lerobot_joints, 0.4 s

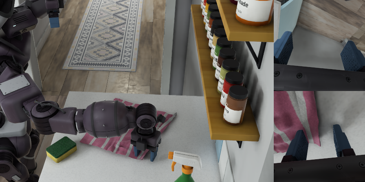R joints 86 95 -36 56 -91 97 -68, 730 -693 20, 1 -1 -100, 81 -59 2, 50. L joints 157 41 -56 111 -52 106 -64, 455 -53 270, 0 0 -100, 0 100 0, 94. Torso joints 56. Camera 500 -1605 990, 17 79 -59, 98 -20 1
{"right_j1.pos": 86.4, "right_j2.pos": 95.1, "right_j3.pos": -35.9, "right_j4.pos": 56.3, "right_j5.pos": -90.8, "right_j6.pos": 96.6, "right_j7.pos": -67.5, "right_grip.pos": 53, "left_j1.pos": 157.4, "left_j2.pos": 40.7, "left_j3.pos": -55.8, "left_j4.pos": 110.7, "left_j5.pos": -51.8, "left_j6.pos": 105.7, "left_j7.pos": -64.4, "left_grip.pos": 100, "t1.pos": 56.1}

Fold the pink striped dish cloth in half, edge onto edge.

{"right_j1.pos": 100.4, "right_j2.pos": 85.7, "right_j3.pos": -39.5, "right_j4.pos": 38.0, "right_j5.pos": -102.4, "right_j6.pos": 99.5, "right_j7.pos": -77.2, "right_grip.pos": 53, "left_j1.pos": 157.4, "left_j2.pos": 40.7, "left_j3.pos": -55.8, "left_j4.pos": 110.8, "left_j5.pos": -51.8, "left_j6.pos": 105.7, "left_j7.pos": -64.4, "left_grip.pos": 100, "t1.pos": 56.0}
